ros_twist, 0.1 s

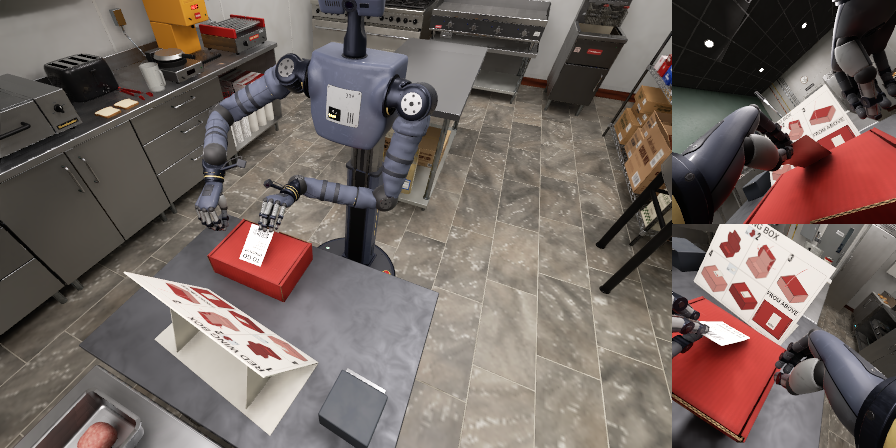R 560 -184 137, 8 26 -96, 96 22 14, 3, tips 15 38 124, 21 56 125, 4 56 125, -12 57 122, -28 58 109. L 516 -55 156, 85 15 -50, -49 -9 -87, 0, tips 15 -40 123, 20 -50 125, 5 -51 125, -13 -47 121, -28 -49 109. Base. Camera 994 477 845, -62 -35 -70, -50 87 0

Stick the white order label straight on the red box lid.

right_twist: {linear: {x: 0.000, y: 0.000, z: 0.000}, angular: {x: 0.00, y: 0.00, z: 0.00}}
right_gripper: {position: 0.004}
right_thumb: {thumb_x: 0.000, thumb_y: 0.000, thumb_z: 0.000}
right_index: {index_x: 0.000, index_y: 0.000, index_z: 0.000}
right_middle: {middle_x: 0.000, middle_y: 0.000, middle_z: 0.000}
right_ring: {ring_x: 0.000, ring_y: 0.000, ring_z: 0.000}
right_little: {little_x: 0.000, little_y: 0.000, little_z: 0.000}
left_twist: {linear: {x: -0.041, y: -0.003, z: -0.084}, angular: {x: 0.00, y: 0.00, z: 0.00}}
left_gripper: {position: 0.000}
left_thumb: {thumb_x: 0.000, thumb_y: 0.000, thumb_z: 0.000}
left_index: {index_x: 0.000, index_y: 0.000, index_z: 0.000}
left_middle: {middle_x: 0.000, middle_y: 0.000, middle_z: 0.000}
left_ring: {ring_x: 0.000, ring_y: 0.000, ring_z: 0.000}
left_little: {little_x: 0.000, little_y: 0.000, little_z: 0.000}
cmd_vel: {linear: {x: 0.000, y: 0.000}, angular: {z: 0.00}}
